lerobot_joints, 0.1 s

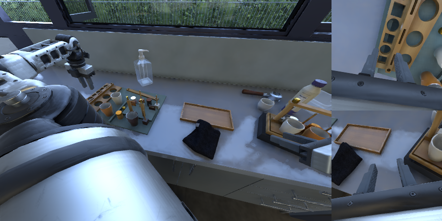R joints 101 46 -119 108 -85 13 -4, 502 -53 124, 40 71 -58, 87 -49 0, 41. L joints 97 114 -93 72 -101 90 -9, 133 733 105, -6 11 -99, 55 -83 -13, 33. Torso joints 414. Base. Head 48 45. Camera 94 61 440, 48 52 -71, 74 -67 0
{"right_j1.pos": 101.2, "right_j2.pos": 45.7, "right_j3.pos": -118.7, "right_j4.pos": 107.9, "right_j5.pos": -85.2, "right_j6.pos": 13.2, "right_j7.pos": -4.0, "right_grip.pos": 37, "left_j1.pos": 97.1, "left_j2.pos": 114.4, "left_j3.pos": -93.4, "left_j4.pos": 72.2, "left_j5.pos": -100.9, "left_j6.pos": 90.4, "left_j7.pos": -8.8, "left_grip.pos": 30, "t1.pos": 414.0, "forward.pos": 0.0, "left.pos": 0.0, "turn_left.pos": 0.0, "pan.pos": 47.6, "tilt.pos": 45.0}

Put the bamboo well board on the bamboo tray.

{"right_j1.pos": 101.3, "right_j2.pos": 45.7, "right_j3.pos": -118.8, "right_j4.pos": 107.9, "right_j5.pos": -85.4, "right_j6.pos": 13.2, "right_j7.pos": -3.8, "right_grip.pos": 37, "left_j1.pos": 97.0, "left_j2.pos": 114.2, "left_j3.pos": -93.3, "left_j4.pos": 72.1, "left_j5.pos": -100.9, "left_j6.pos": 90.4, "left_j7.pos": -8.7, "left_grip.pos": 30, "t1.pos": 414.0, "forward.pos": 0.0, "left.pos": 0.0, "turn_left.pos": -2.7, "pan.pos": 47.6, "tilt.pos": 45.0}
